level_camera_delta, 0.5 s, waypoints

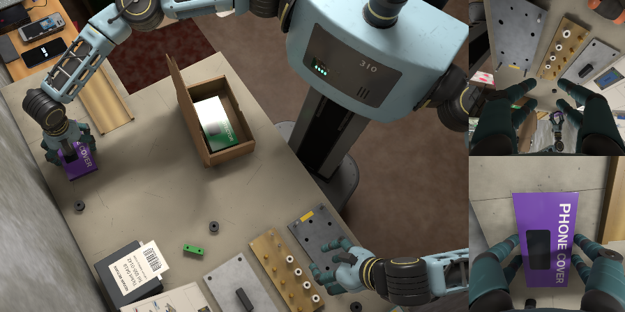R -367 1100 474, 0 100 0, 88 0 47, 78, tips 19 -47 131, 19 47 131, -19 47 131, -19 -47 131. L 242 942 157, -38 88 27, -58 0 -81, 30, tips 19 23 131, 19 -23 131, -19 -23 131, -19 23 131. Base. Camera 1114, 5 92 39, 100 -5 0

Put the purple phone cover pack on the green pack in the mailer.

R500498501500500500478t500512500i500483500m500483500r500518499 L500500500t500500500i500500500m500500500r500500500 B500500500
